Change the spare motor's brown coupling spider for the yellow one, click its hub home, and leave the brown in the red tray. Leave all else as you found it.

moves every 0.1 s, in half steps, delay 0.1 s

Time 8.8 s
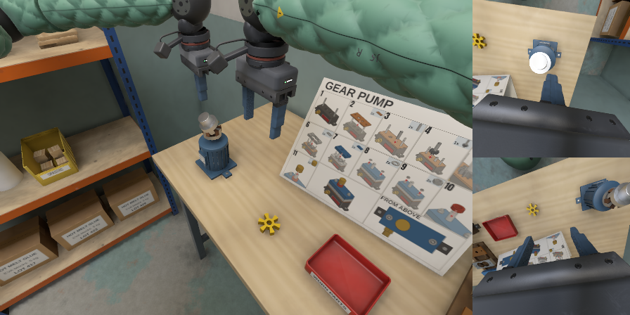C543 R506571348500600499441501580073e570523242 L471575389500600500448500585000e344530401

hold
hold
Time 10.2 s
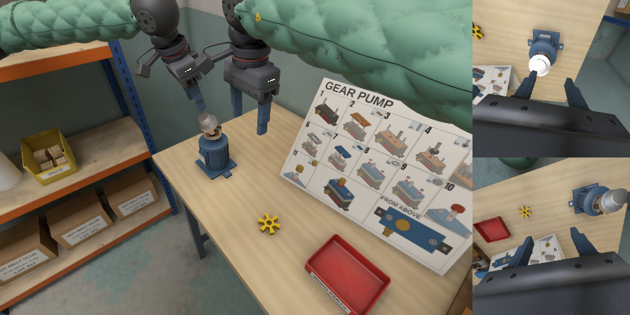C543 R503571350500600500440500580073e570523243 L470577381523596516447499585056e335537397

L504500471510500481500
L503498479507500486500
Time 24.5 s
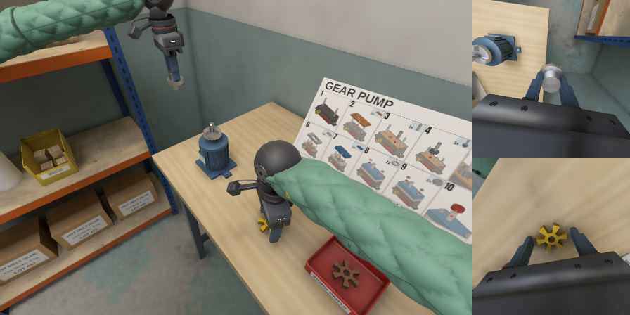C543 R516630323500600500481500598073e583559217 L448575419500600500448500585033e326543393

hold
hold
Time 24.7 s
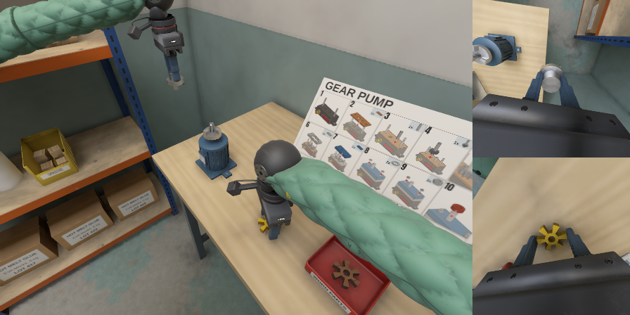C543 R516630323500600500481500598054e583559217 L448575419500600500448500585033e326543393

hold
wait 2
R499484498500500500504
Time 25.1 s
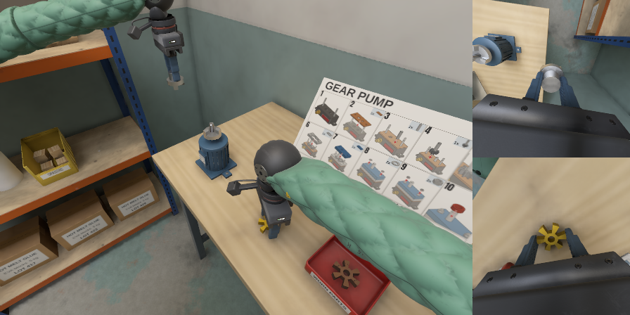C543 R516630324500600500481500598054e583559217 L448575419500600500448500585033e326543393

R499468498
R497440500e501466510
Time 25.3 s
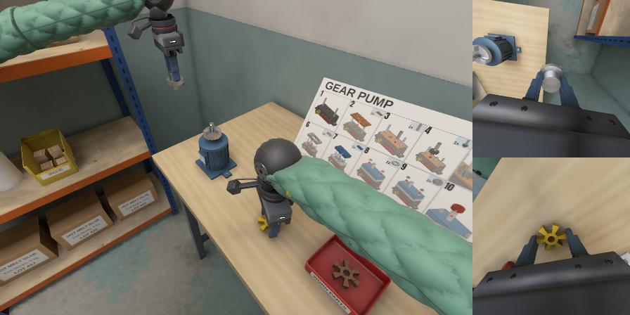C543 R516628324500600500481500598054e583559217 L448575419500600500448500585033e326543393

R494418505500498500500
R484406521500492500500
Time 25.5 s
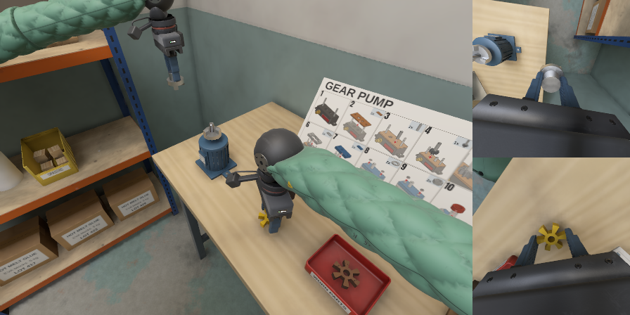C543 R516619324500600500480500598054e583552218 L448575419500600500448500585033e326543393

R473406536500484500500
R461414554500478500500
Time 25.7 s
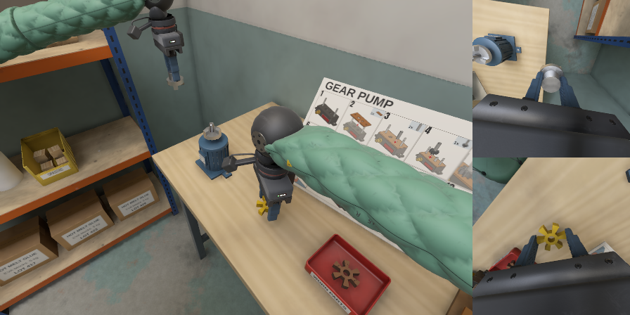C543 R514611327500600500476500597054e583549220 L447575419500600500448500585033e326543393

R455430564500474500500
R450436571502470499500
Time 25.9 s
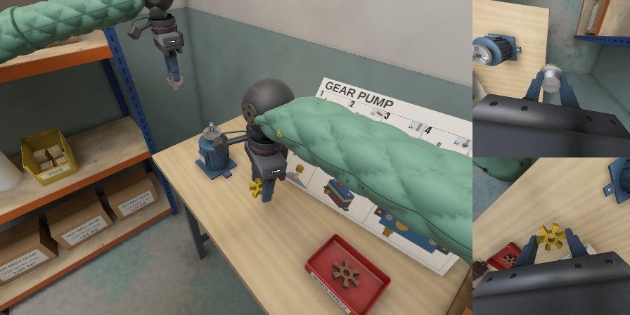C543 R508601336500600499465501594054e578542231 L447575419500600500448500585033e326543393

R449438572503470500500
R447440574500472500500
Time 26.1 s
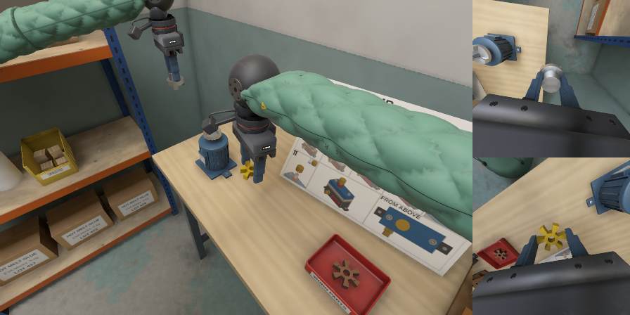C543 R504596342500600500457500590054e576541235 L448575419500600500448500585033e326543393

R447446576500474500500
R444456579502478499500
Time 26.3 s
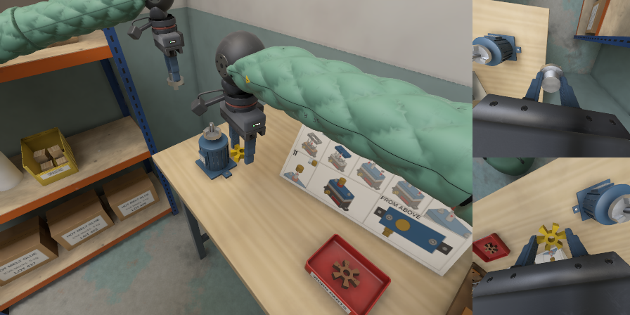C543 R498590350500600499448501585054e571537244 L448575419500600500448500585033e326543393

R444464582503484500500
R441472584503488500500
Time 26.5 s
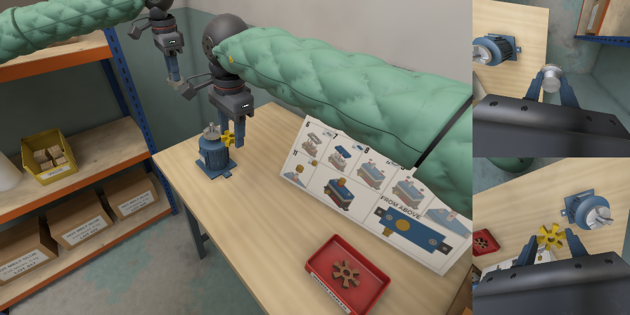C543 R490585362500600500441500580054e561534257 L448575419500600500448500585033e326543393

R442482583
R450496568500498500500
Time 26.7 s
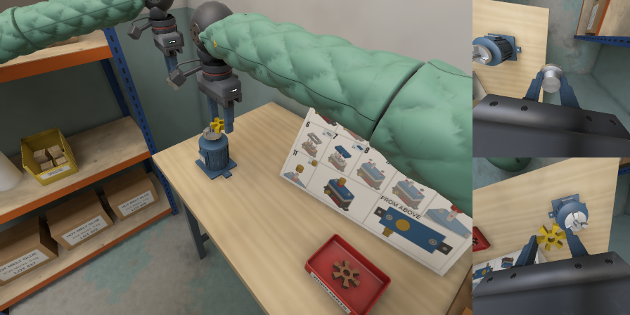C543 R484583371500600500438500579054e554533265 L448575419500600500448500585033e326543393

R462506551
R479516528
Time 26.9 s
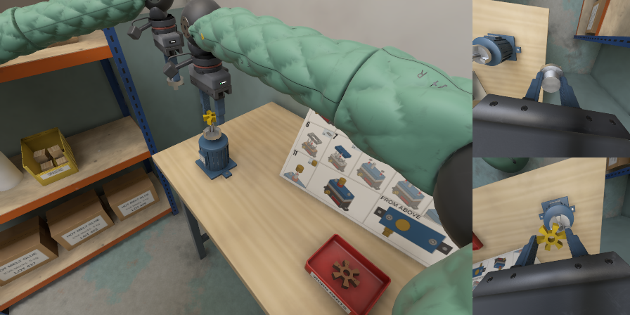C543 R479584377500600499438501579054e548533271 L447575419500600500448500585033e326543393

R492520509503500500500
hold
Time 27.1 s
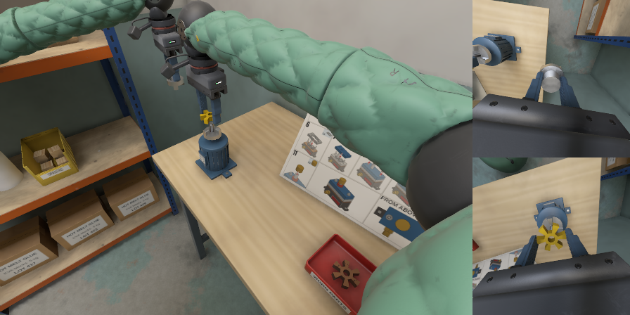C543 R478587379500600500438500579054e547534272 L448575419500600500448500585033e326543393

R500502497
hold
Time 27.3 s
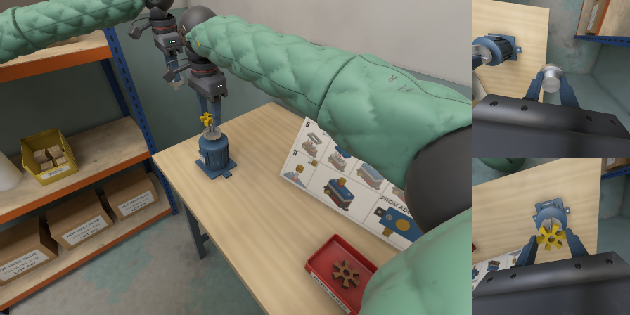C543 R478587379500600500438500579054e547535272 L448575419500600500448500585033e326543393

hold
R497502497500498500505
